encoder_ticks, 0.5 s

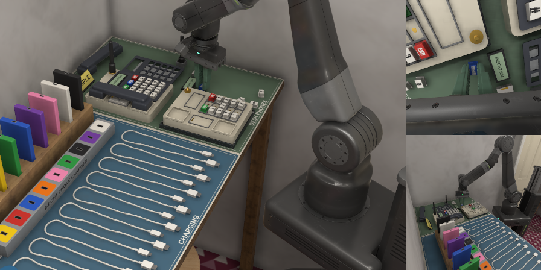R joints -5 34 93 0 53 -93, 522 -24 31, 0 0 -100, 99 14 0, 12. Torso joints 373. Base. Camera -466 1027 1013, 53 -57 -63, -71 -70 3
1990,2440,3107,2048,2646,989,12,373,0,0,2048

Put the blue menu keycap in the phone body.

1897,2310,3205,2047,2678,949,9,373,0,0,2048
